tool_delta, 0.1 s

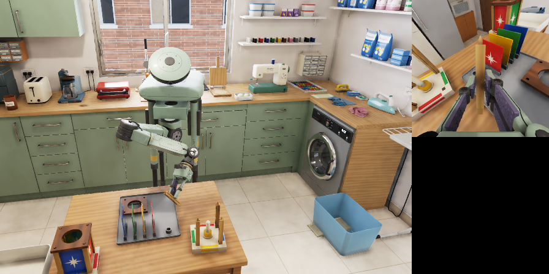R -144 913 1215, -33 55 -76, -86 16 49, 17. Base. Camera 1803, 1 43 90, 100 -2 0

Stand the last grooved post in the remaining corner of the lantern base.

R500461510516516488483
